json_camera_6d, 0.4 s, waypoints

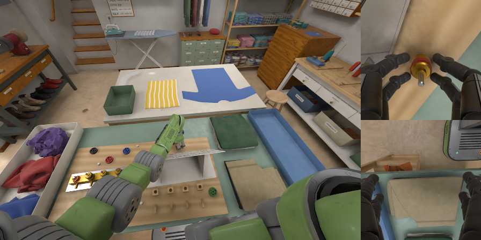R 486 397 537, 0 65 76, -99 8 -7, 126, tips 18 -74 147, 18 74 147, -18 74 147, -18 -74 147. L -20 174 926, 0 65 76, -53 -64 55, 34, tips 19 25 146, 18 -25 146, -18 -25 147, -18 24 147. Base. Camera 852, 0 -65 -76
{"right": {"position": [0.486, 0.397, 0.537], "rotation": [0.101, 0.757, -0.646, -0.995, 0.077, -0.066], "gripper": 0.126, "thumb": [0.018, -0.074, 0.147], "index": [0.018, 0.074, 0.147], "middle": [-0.018, 0.074, 0.147], "ring": [-0.018, -0.074, 0.147]}, "left": {"position": [-0.020, 0.174, 0.926], "rotation": [-0.847, 0.405, -0.345, -0.532, -0.643, 0.551], "gripper": 0.034, "thumb": [0.019, 0.025, 0.146], "index": [0.018, -0.025, 0.146], "middle": [-0.018, -0.025, 0.147], "ring": [-0.018, 0.024, 0.147]}, "base": [0.000, 0.000, 0.000]}

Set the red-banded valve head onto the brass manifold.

{"right": {"position": [0.486, 0.397, 0.537], "rotation": [0.101, 0.757, -0.646, -0.995, 0.077, -0.065], "gripper": 0.126, "thumb": [0.018, -0.074, 0.147], "index": [0.018, 0.074, 0.147], "middle": [-0.018, 0.074, 0.147], "ring": [-0.018, -0.074, 0.147]}, "left": {"position": [-0.020, 0.173, 0.926], "rotation": [-0.847, 0.405, -0.345, -0.532, -0.644, 0.550], "gripper": 0.023, "thumb": [0.019, 0.019, 0.146], "index": [0.018, -0.019, 0.146], "middle": [-0.018, -0.017, 0.147], "ring": [-0.018, 0.017, 0.147]}, "base": [0.000, 0.000, 0.000]}
